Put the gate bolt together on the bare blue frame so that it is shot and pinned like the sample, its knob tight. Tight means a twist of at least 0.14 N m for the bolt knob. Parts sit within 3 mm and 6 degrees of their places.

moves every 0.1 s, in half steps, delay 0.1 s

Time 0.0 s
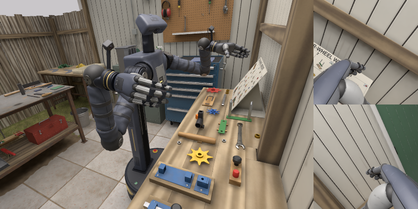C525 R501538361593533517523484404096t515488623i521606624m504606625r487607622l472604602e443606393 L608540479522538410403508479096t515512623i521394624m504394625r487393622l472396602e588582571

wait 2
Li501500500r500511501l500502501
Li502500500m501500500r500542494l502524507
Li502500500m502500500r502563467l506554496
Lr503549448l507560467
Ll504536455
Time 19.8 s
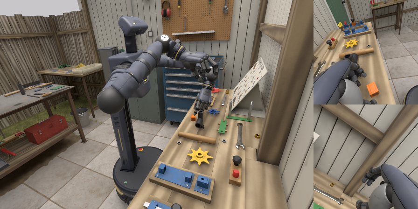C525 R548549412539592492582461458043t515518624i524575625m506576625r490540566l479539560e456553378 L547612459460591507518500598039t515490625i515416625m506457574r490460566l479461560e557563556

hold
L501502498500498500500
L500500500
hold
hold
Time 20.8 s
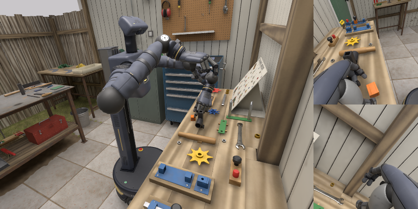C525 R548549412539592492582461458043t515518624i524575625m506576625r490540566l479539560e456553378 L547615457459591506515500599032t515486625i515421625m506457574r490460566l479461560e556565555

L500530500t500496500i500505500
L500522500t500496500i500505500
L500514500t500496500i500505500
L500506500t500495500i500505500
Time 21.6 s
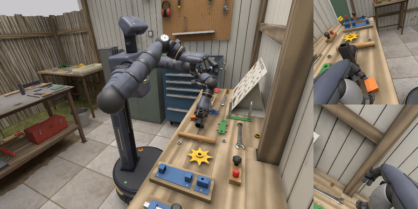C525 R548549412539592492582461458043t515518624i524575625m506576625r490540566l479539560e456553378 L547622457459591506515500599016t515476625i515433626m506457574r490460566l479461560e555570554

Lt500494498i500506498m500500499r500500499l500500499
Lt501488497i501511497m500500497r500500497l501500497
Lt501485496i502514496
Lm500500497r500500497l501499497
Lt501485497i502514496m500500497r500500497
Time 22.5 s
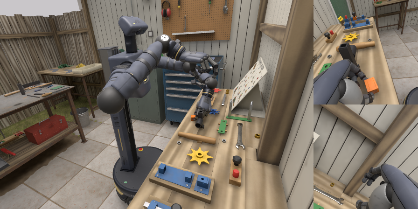C525 R548549412539592492582461458043t515518624i524575625m506576625r490540566l479539560e456553378 L547622457459591506515500599014t515474625i515434625m506456568r490460559l479460554e555570554

L501478503498502493500
L499480504495504485500m500500497l500499498e507474509
L499482504493504478500m500499498r499499499e508466518
L499488504491504473500
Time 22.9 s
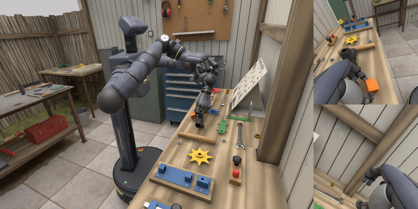C525 R548549412539592492582461458043t515518624i524575625m506576625r490540566l479539560e456553378 L547618458466594505517501599014t515474625i515434625m506456564r491459557l478459552e556566556

L499492504490504469500
L497496503489506466500m500499499r500498499l500499499
L497496503490506464500
L497496503490506464500
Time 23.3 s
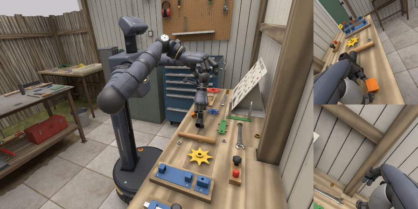C525 R548549412539592492582461458043t515518624i524575625m506576625r490540566l479539560e457553378 L548617458490599498521504598014t515474625i515434625m506455563r490457556l478458551e558560560

L497498503489506466500e502460511
L499498504489506466500
L498498506489506466500
L498498506489506466500
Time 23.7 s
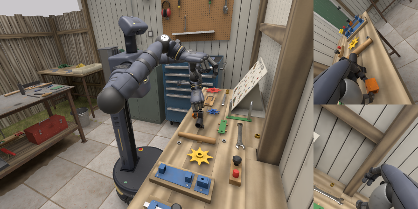C525 R548549412539592492582461458043t515518624i524575625m506576625r490540566l479539560e457553379 L549616458516598491527505596015t515474625i515434625m506455563r490457556l478458550e558551562

L496500505490508464500
L497500503488508463500
L499500504488506463500
L499500504489506466500
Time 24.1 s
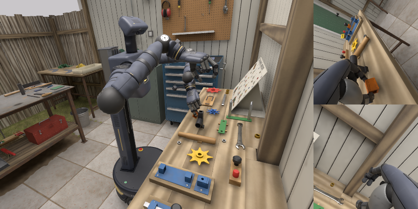C525 R548549412539592492582461458043t515518624i524575625m506576625r490540566l479539560e457553379 L549616459540590481533505594015t515474625i515434625m506455563r490457556l478458550e558550564

L499500502490506464500
L499500502488506463500
L499500504487506465500e498536510
L500500504490506469500
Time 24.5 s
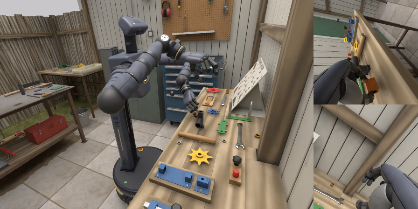C525 R548549412539592492582461458043t515518624i524575625m506576625r490540566l479539560e457553378 L549616459560575472538503592015t515474625i515434625m506455563r490457556l478458550e558558567

L501500503493504474500
L499502502494502481500
L499502502496502488500
hold
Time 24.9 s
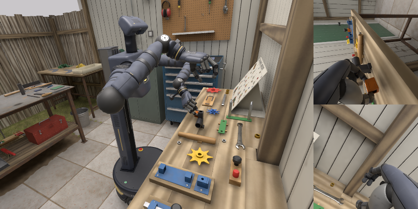C525 R548549412539592492582461458043t515518624i524575625m506576625r490540566l479539560e456553378 L550615460571562467541501591015t515474625i515434625m506455563r490457556l478458550e558564568

hold
hold
L500502500
L500506500
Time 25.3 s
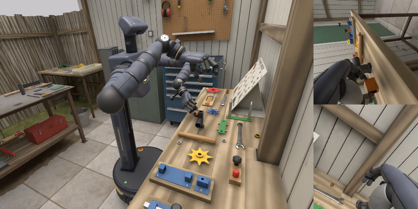C525 R548549412539592492582461458043t515518624i524575625m506576625r490540566l479539560e456553378 L550615460572561466541501591015t515474625i515434625m506455563r490457556l478458550e558565568

L500512500
L500514500
L500514500
L500514500
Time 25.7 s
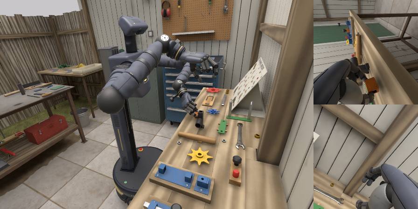C525 R548549412539592492582461458043t515518624i524575625m506576625r490540566l479539560e456553378 L550618460572561466541501591015t515474625i515434625m506455563r490457556l478458550e557566568

L500510500
L500504500
hold
hold
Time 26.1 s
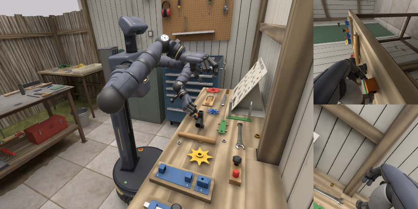C525 R548548412539592492582461458043t515518624i524575625m506576625r490540566l479539560e456553378 L550620459572561467541501591015t515474625i515434625m506455563r490457556l478458550e557568568

L499500502t501493498i501507498
Lt499500500i500501500
L500500500t500501500i500499500
L500500500t500502500i500497500
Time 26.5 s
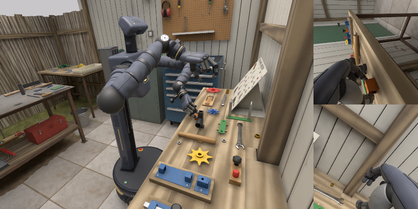C525 R548549412539592492582461458043t515518624i524575625m506576625r490540566l479539560e456553378 L550620460572561467541501591016t515476625i515433626m506455563r490457556l478458550e557568568

Lt500503500i500496500
Lt500507500i500492500m500501503r500501502l500501501
Lt500512500i500487500m500501506r500500504l501502505
Li500490500m500500506r500501504l500501504
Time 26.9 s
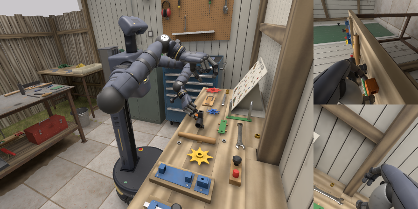C525 R548549412539592492582461458043t515518624i524575625m506576625r490540566l479539560e456553378 L550620460572561466541501591025t515481625i515426626m506455564r490457557l478459551e557569568

Lt500505500m500500506r500503504l501502504
Lm500501505r500503504l501501504
Lm500501504r500501505l501501504
hold
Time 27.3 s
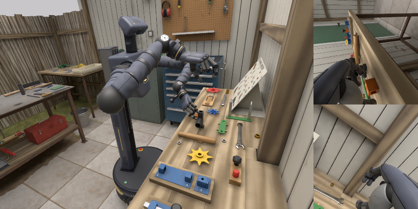C525 R548549412539592492582461458043t515518624i524575625m506576625r490540566l479539560e456553378 L550620460572561467541501591036t514488625i515419626m506456572r490460563l479461557e557569568

Lr500500502
Lm500500501r500500501l500500501
L500496500
L500488500
L500472500
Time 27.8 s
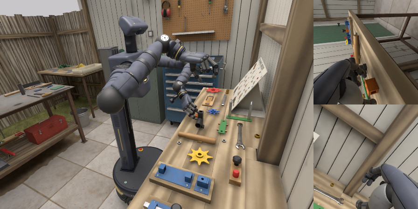C525 R548549412539592492582461458043t515518624i524575625m506576625r490540566l479539560e456553378 L550620460572561467541501591036t514488625i515419626m506456574r490460566l479461560e557568568

L500456500
L497448501e506450496
L497444501e505446498
L500452500e501460496
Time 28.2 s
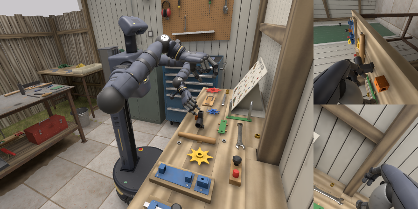C525 R548549412539592492582461458043t515518624i524575625m506576625r490540566l479539560e456553378 L550612460572561466541501591036t514488625i515419626m506456574r490460566l479461560e558561568

L500466500
L500482500
hold
hold
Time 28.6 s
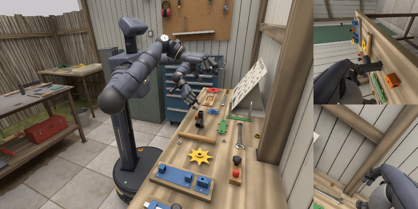C525 R548548412539592492582461458043t515518624i524575625m506576625r490540566l479539560e457554379 L550604460572561467541501591036t514488625i515419626m506456574r490460566l479461560e558555568

hold
Lt501501500i500498500m500500501
Lt500506501i502492501m499499512
Lt500514500i505484500m498486534
Lt500519499i506484500m499463546
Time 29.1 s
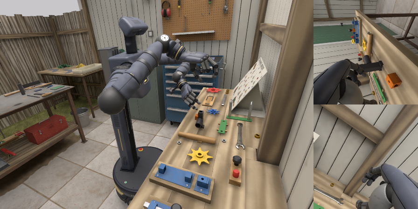C525 R548549412539592492582461458043t515518624i524575625m506576625r490540566l479539560e457554379 L550604460572561467541501591043t515492625i516413626m506457583r490460566l479461560e558555568

Lt501517498i506485498m501443535
Lm502453514
Lt500504499i502496499m501474501
hold
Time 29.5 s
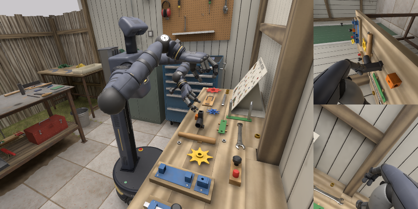C525 R548549412539592492582461458043t515518624i524575625m506576625r490540566l479539560e457554379 L550604460572561467541501591096t516511623i523395625m506399626r490460566l479461560e558555568

hold
R506506500 L502498501499498504500t500489501i500508501m500509500
R517512500 L502496501496494509500i500512501m500512500
R532524499497500501500e520502503 L502492501492488521500t500487500i500513500m500512500
